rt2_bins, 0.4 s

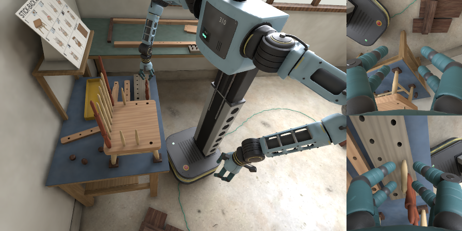R 251 -449 772, 0 0 -100, -86 50 0, 26, tips 19 -21 131, 19 21 131, -19 21 131, -19 -21 131. L 198 380 864, 15 -15 -98, 71 71 0, 50, tips 19 33 131, 19 -33 131, -19 -33 131, -19 33 131. Base. Camera 580 531 1595, -33 -54 -77, -90 43 9

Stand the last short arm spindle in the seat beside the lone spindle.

0 128 128 128 128 128 128 233 128 136 128 128 122 128 128 120 128 128 133 128 128 128 128 128 128 128 142 128 128 128 128 128 128 128 128 128 128 128 128 128 128 128
